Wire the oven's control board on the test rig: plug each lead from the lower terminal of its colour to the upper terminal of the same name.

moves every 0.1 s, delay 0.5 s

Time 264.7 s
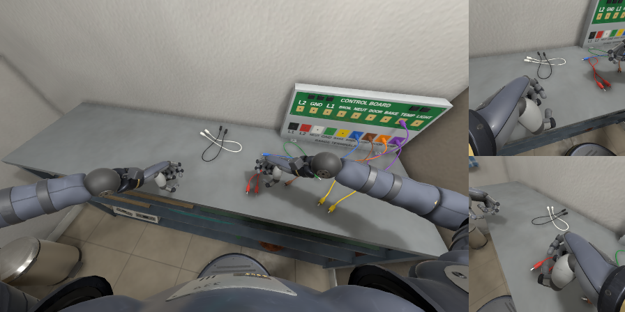C552 R523625320447582477460500592013t517527606i517567608m506544574r490540566l479540559e627582267 L453626318557582491485500401013t517473607i517433607m507456574r490460566l478461560e364558250 E498552

B500500527
R499500500 L499500499 B500500545
B500500558
R498500500 L498500499 B500500563
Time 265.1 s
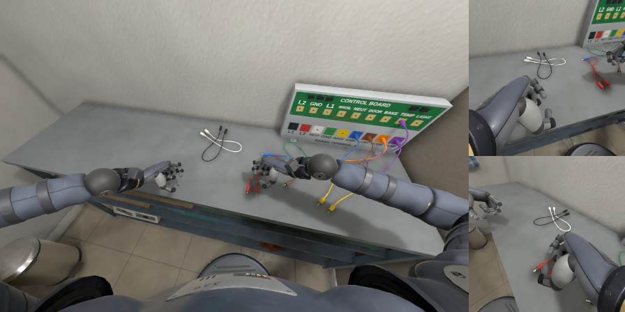C552 R521625320447582477460500592013t517527606i517567608m506544574r490540566l479540559e626583267 L453626318557582491485500401013t517473607i517433607m507456574r490460566l478461560e364558250 E498552

L499500499500499500500 B500500561
L500500500 B500500552
L501500500500500500500 B500500537
B500500519
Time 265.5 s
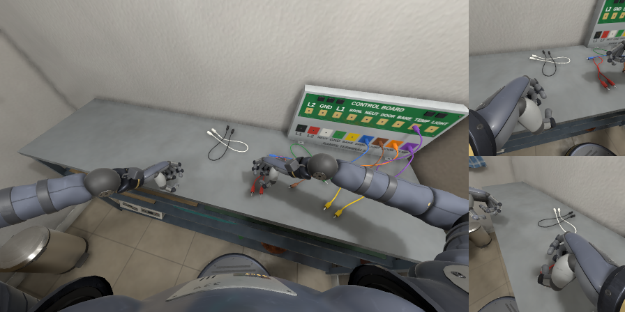C552 R521625320447582477460500592013t517527606i517567608m506544574r490540566l479540559e626583267 L452626318557582491485500401013t517473607i517433607m507456574r490460566l478461560e363558250 E498552

hold
R502500500 L502499501
hold
R500500499
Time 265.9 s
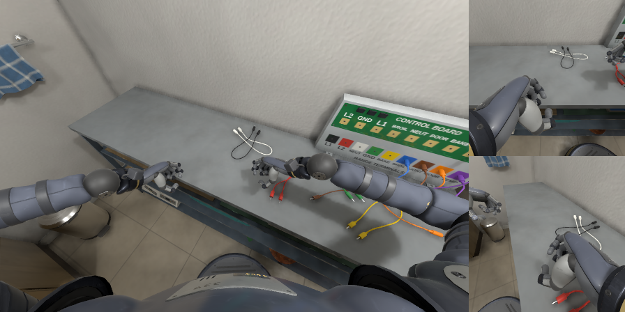C552 R521625320447582477460500592013t517527606i517567608m506544574r490540566l479540559e625583270 L452626318557582492485500401013t517473607i517433607m507456574r490460566l478461560e364558247 E498552

hold
hold
hold
R511499496
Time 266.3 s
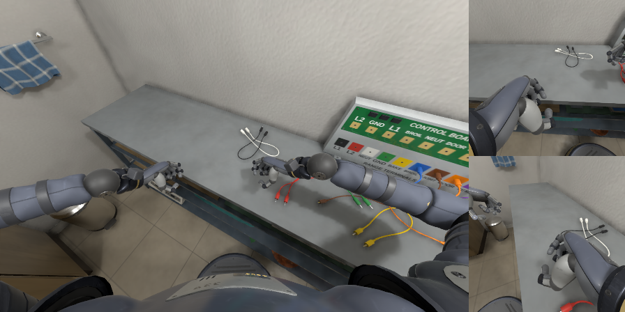C552 R521625320447582477460500592013t517527606i517567608m506544574r490540566l479540559e626583267 L452626318557582492485500401013t517473607i517433607m507456574r490460566l478461560e364558249 E498552

R521498490500498500500
R525498482500492500500
R522499476500486500500
R517500475500483500500
